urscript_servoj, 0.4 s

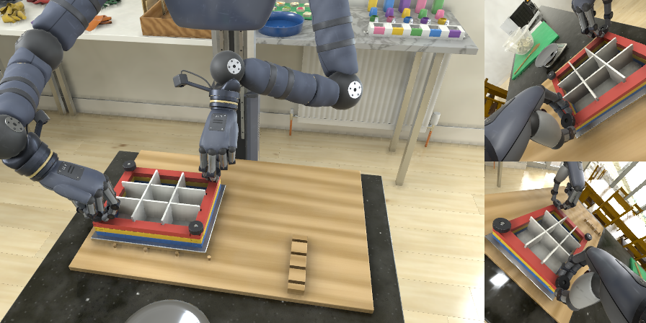R joints 53 27 -51 60 89 -83 -82, 578 -166 80, 0 0 -100, -18 98 0, 19, tips 15 29 124, 24 63 125, 5 64 125, -9 40 63, -21 40 56. L joints 19 19 -55 120 -3 -93 54, 423 37 80, 0 1 -100, -100 6 0, 20, tips 15 -29 124, 24 -64 125, 6 -65 125, -10 -40 63, -21 -39 57. Torso joints 874. Base. Camera 1074 203 635, -77 -12 -62, -14 99 -2
servoj([0.9223, 0.4782, -0.8851, 1.0460, 1.5486, -1.4406, -1.4231]) # right
rq_move(203) # right
set_thumb([0.015, 0.029, 0.124]) # right
set_index([0.024, 0.063, 0.125]) # right
set_middle([0.005, 0.064, 0.125]) # right
set_ring([-0.009, 0.040, 0.063]) # right
set_little([-0.021, 0.040, 0.056]) # right
servoj([0.3400, 0.3310, -0.9517, 2.0938, -0.0449, -1.6295, 0.9343]) # left
rq_move(202) # left
set_thumb([0.015, -0.029, 0.124]) # left
set_index([0.024, -0.064, 0.125]) # left
set_middle([0.006, -0.065, 0.125]) # left
set_ring([-0.010, -0.040, 0.063]) # left
set_little([-0.021, -0.039, 0.057]) # left
set_torso([0.874])
set_base([0.000, 0.000, 0.0000])

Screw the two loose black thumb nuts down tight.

servoj([0.7080, 0.6443, -0.8130, 1.4933, 1.1654, -1.0391, -0.4389]) # right
rq_move(243) # right
set_thumb([0.017, 0.051, 0.116]) # right
set_index([0.022, 0.054, 0.122]) # right
set_middle([0.006, 0.053, 0.120]) # right
set_ring([-0.009, 0.040, 0.058]) # right
set_little([-0.021, 0.040, 0.054]) # right
servoj([0.5251, 0.5924, -1.0059, 2.0510, 0.6164, -1.1516, 0.2484]) # left
rq_move(243) # left
set_thumb([0.018, -0.057, 0.113]) # left
set_index([0.022, -0.052, 0.121]) # left
set_middle([0.005, -0.052, 0.119]) # left
set_ring([-0.010, -0.040, 0.058]) # left
set_little([-0.021, -0.040, 0.053]) # left
set_base([0.000, 0.000, -0.0001])
